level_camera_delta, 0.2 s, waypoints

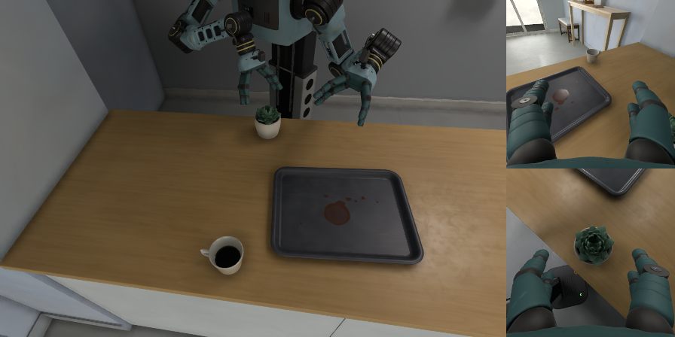R -5 573 806, 28 86 -42, -83 -1 -56, 112, tips 19 -66 131, 19 66 131, -19 66 131, -19 -66 131. L 204 492 611, -61 40 -69, -76 -5 65, 112, tips 19 66 131, 19 -66 131, -19 -66 131, -19 66 131. Camera 716, -4 77 64, 100 5 0

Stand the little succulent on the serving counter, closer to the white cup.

R500502499t500501500i500499500m500499500r500501500 L500500500500500500500
